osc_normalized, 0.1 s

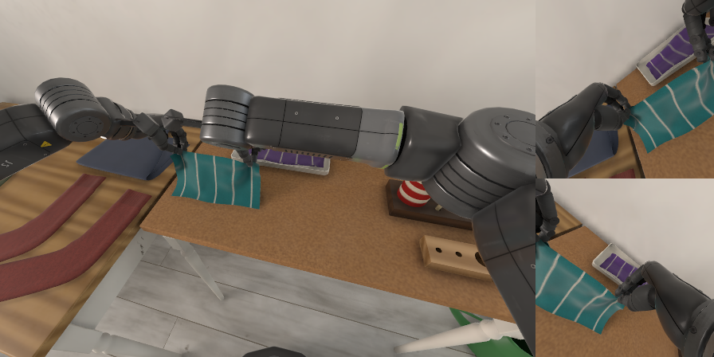R 540 149 117, 11 3 -99, 99 2 11, 0, tips 13 39 125, 25 47 125, 5 50 126, -10 43 56, -22 42 51. L 534 337 117, 11 -4 -99, -99 9 -11, 0, tips 20 -54 120, 24 -66 125, 6 -52 123, -10 -43 56, -22 -42 51. Base. Head 12 36. Camera 181 21 453, 66 16 -73, 20 -98 -4

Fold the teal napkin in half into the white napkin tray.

[0.010, -0.032, 0.047, 0.000, -0.020, -0.005, 1.00, 0.000, 0.000, 0.000, 0.000, 0.000, 0.000, 0.000, 0.000, 0.000, 0.000, 0.000, 0.000, 0.000, 0.000, 0.000, 0.008, -0.034, 0.046, -0.004, -0.022, -0.004, 1.00, 0.000, 0.000, 0.000, 0.000, 0.000, 0.000, 0.000, 0.000, 0.000, 0.000, 0.000, 0.000, 0.000, 0.000, 0.000, 0.000, 0.000, 0.000, 0.000, 0.000]
